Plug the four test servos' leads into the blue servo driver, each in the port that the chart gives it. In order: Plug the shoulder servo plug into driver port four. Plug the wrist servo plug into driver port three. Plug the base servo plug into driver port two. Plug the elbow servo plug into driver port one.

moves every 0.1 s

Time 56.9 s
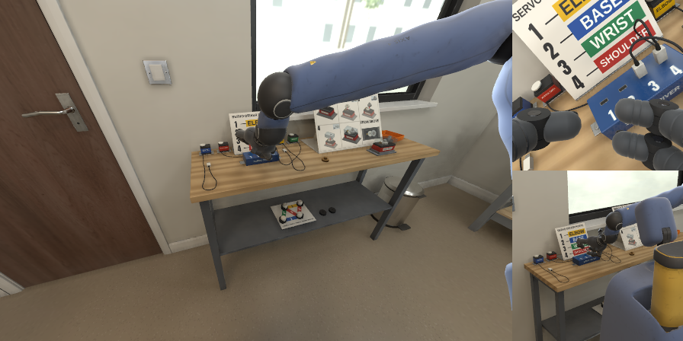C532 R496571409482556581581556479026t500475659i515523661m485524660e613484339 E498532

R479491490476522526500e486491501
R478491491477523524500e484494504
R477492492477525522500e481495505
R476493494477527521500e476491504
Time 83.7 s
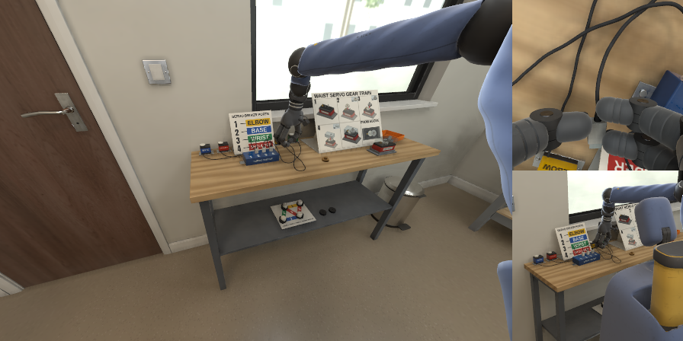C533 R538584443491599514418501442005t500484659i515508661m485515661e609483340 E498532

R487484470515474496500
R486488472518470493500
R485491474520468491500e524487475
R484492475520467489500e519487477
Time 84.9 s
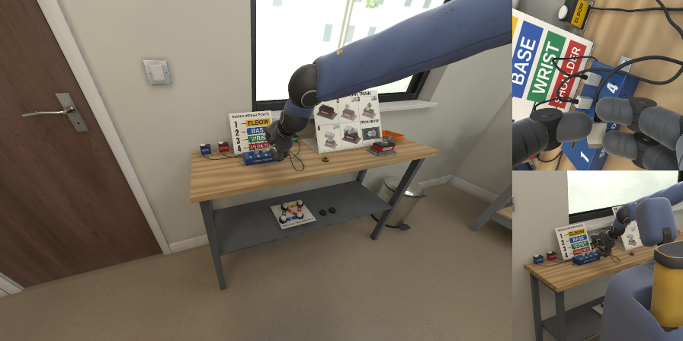C532 R517575415488563577553570451005t500484659i515508661m485515661e621471324 E498532

R482501488522480471500e473497515
R482501489523482469500
R482501490523484469500e463508527
R483501493521488470500e461515533
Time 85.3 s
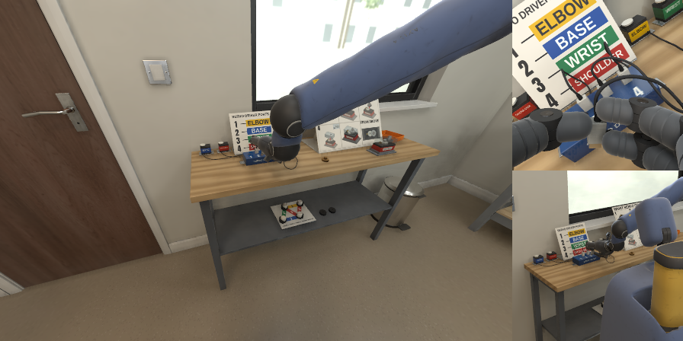C532 R510575411487541590589545492005t500484659i515508661m485515661e607470332 E498532

R485503497519491472500e444505528
R481503501518493474500e431503526
R476502507517495476500e429515531
R474503517512498482500e449524530
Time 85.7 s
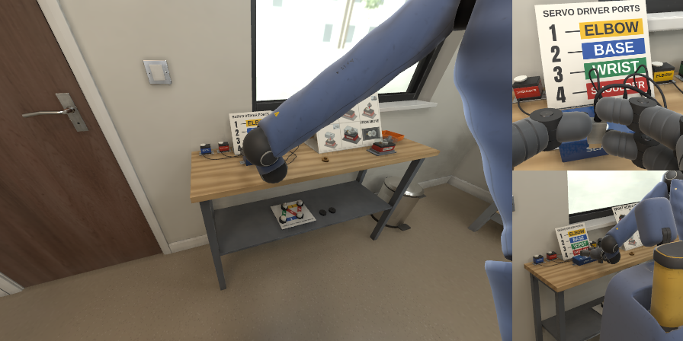C532 R502576412487521597599506512005t500484659i515508661m485515661e582474343 E498532

R477503527506500492500e480523521
R483502530
R488500526
R492499519
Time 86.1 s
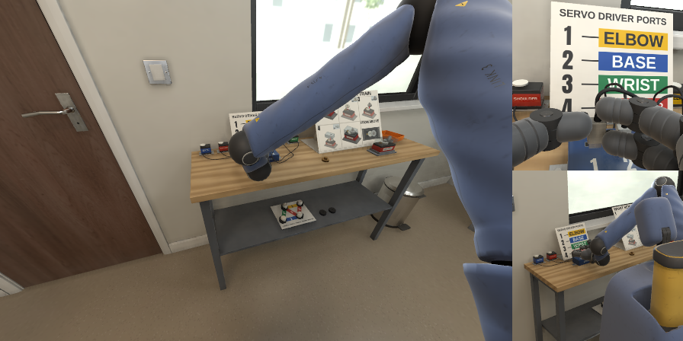C532 R494578423488517598599498512005t500484659i515508661m485515661e578481349 E498532

R495499512
R498499506
R499499501
hold
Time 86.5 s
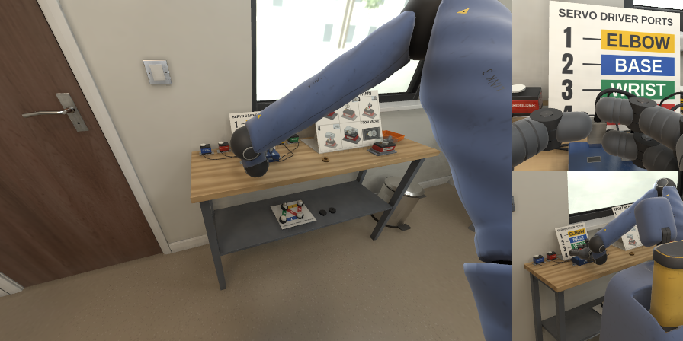C532 R493578427489517598599498512005t500484659i515508661m485515661e581483350 E498532

hold
R499499499
R499501499
R499504499499499499500
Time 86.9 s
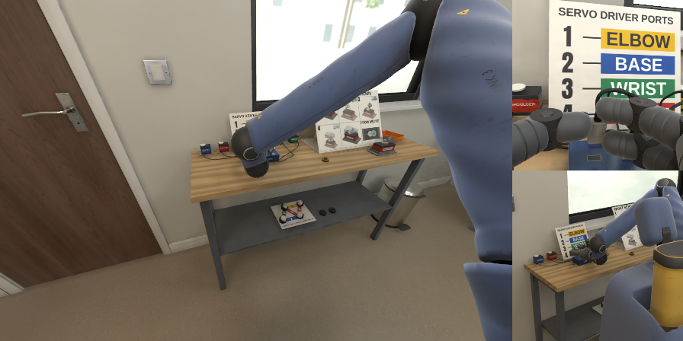C532 R493578427488517598599498512005t500484659i515508661m485515661e581483350 E498532

R499506499
R500506499499499500500
R499505499
R499503499t500505497i500495497m500495498
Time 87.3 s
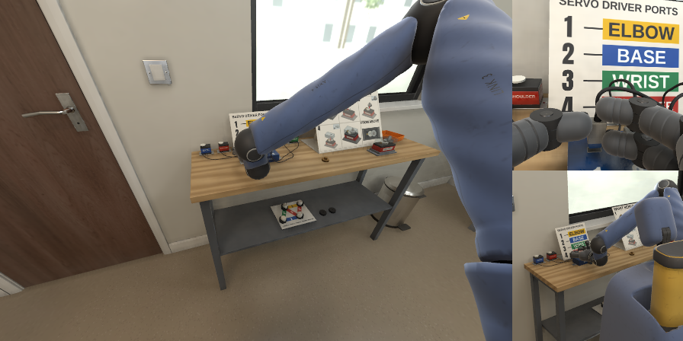C532 R493581427487519597599498513005t500484659i515508661m485515661e583485350 E498532

R499503499
R499502499
R499501499
hold
Rt500506497i500494497
Rt500507496i500494496m500494497
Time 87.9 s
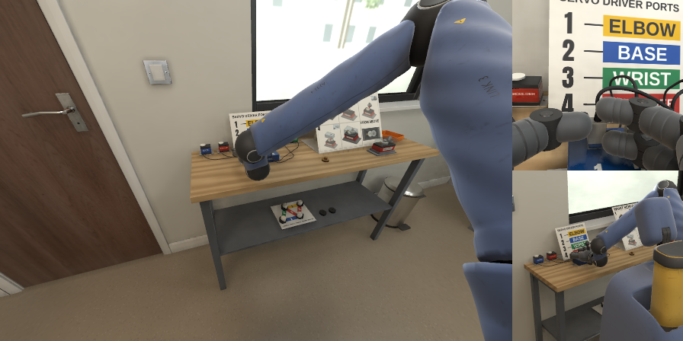C532 R493582428487519597599498514005t500484659i515508661m485515661e583486351 E498532

Ri500493496
R499501498t500510495i500491495m500491496
R499502498t500513493i500489493m500489494
R499504499
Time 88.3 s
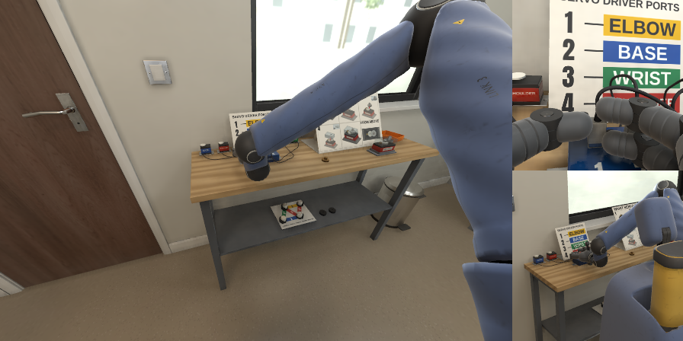C532 R493583428487518597599498514005t500484659i515508661m485515661e583486351 E498532

R499506499i500488493
R499507499
R499508499
R499508499
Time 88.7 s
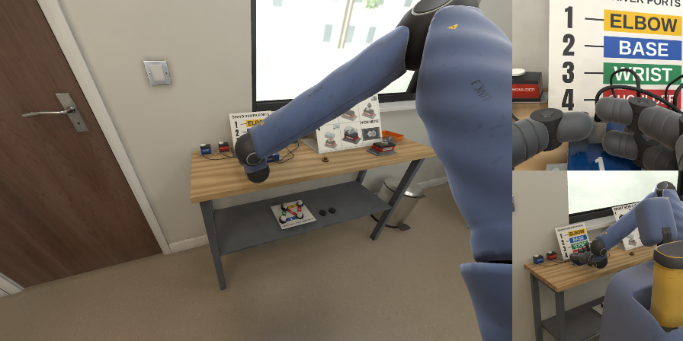C532 R493584428487518597599498514005t500484659i515507661m485515661e583487353 E498532

R499506499
R499507499
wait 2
R499506499t500512493i500490494m500490495
R499504499t500506496i500498496m500495497
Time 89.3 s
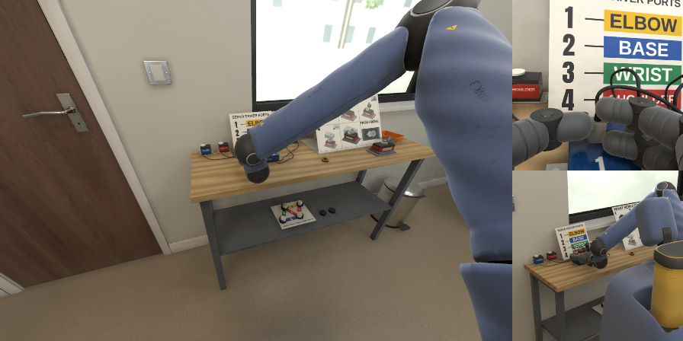C532 R493584428487518597599498514005t500484659i515508661m485515661e582488353 E498532

R499503499t500499499i500507499m500501499
R500502499t500496499i500510499m500503499
R500500498t500496500i500510500m500503500
Rt500496501
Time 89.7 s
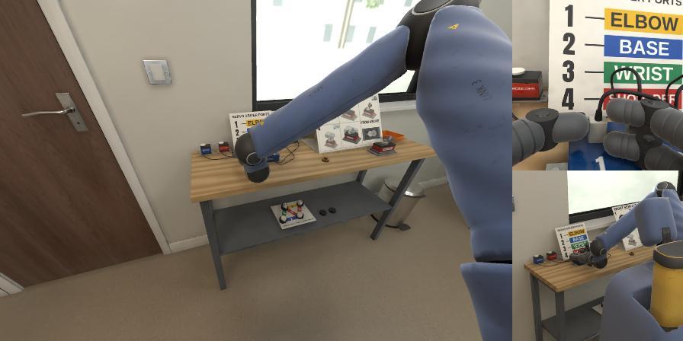C532 R493584428487519597599498514014t500481658i515517660m485517659e583487352 E498532

R499499498t500499501i500502500m500503501
Rm500503501
Rt500501500
hold
R500499498m500502501
R500499496e498499499
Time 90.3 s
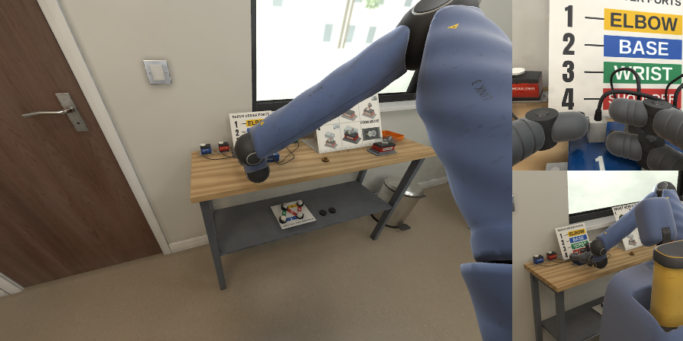C532 R493584427487519597599498514015t500481659i515518660m485519660e583487352 E498532

R501498492
R502496485
R503493479499500500500
R505490473498500499500m500499500e491482491
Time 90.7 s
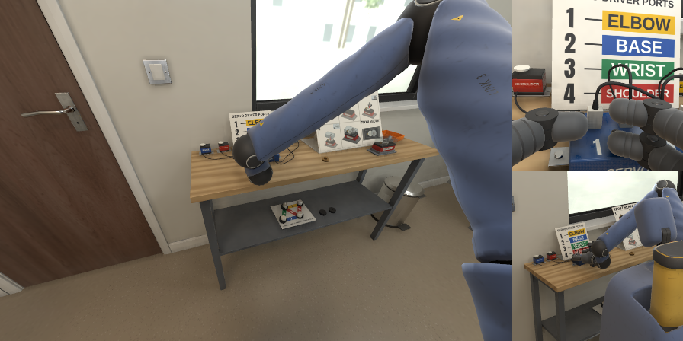C532 R495583420487520597599498514016t500481659i515518660m485520661e581485351 E498532

R508487469496501499500t500495500i500504500m500503500e485465480
R512484469495501499500t500487501i500513500m500511499e499464475
R517481472494501499500t500482504i500520508m500520507e522474475
R520481478494501499500t500484508i500517509m500517509e539483478
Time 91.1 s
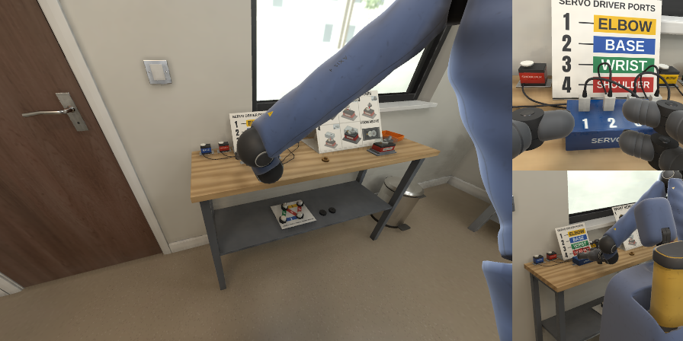C532 R501576408487527595599498514046t500466662i515534665m485534665e582471341 E498532

R520481484495500499500e545490479
R516483490496500499500i500504502
R513486493
R509491496
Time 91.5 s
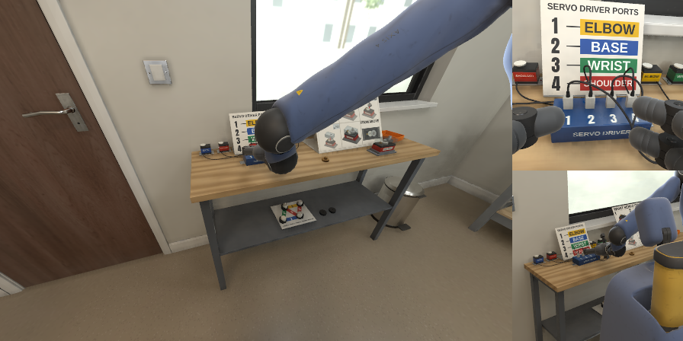C532 R508570404488532594599498514058t500459668i515540669m485540669e596466333 E498532

R505494498t500500499
R502497499t500499500
hold
hold
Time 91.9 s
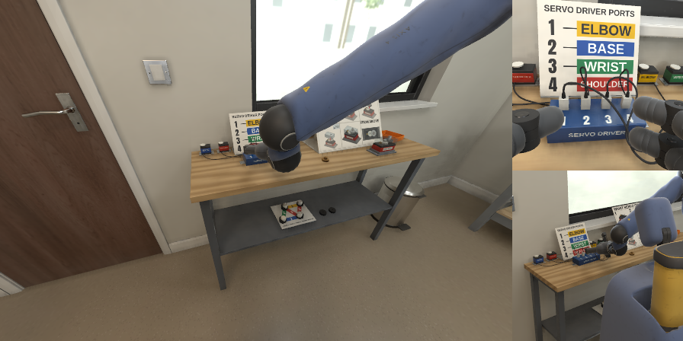C532 R509569404488532594599498514059t500458667i515540669m485540669e600467332 E498532

hold
hold
hold
hold
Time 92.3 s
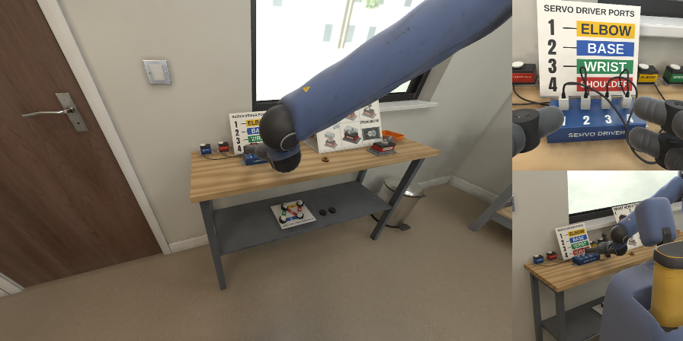C532 R509569404488532594599498514059t500458667i515540669m485540669e600467332 E498532

hold
hold
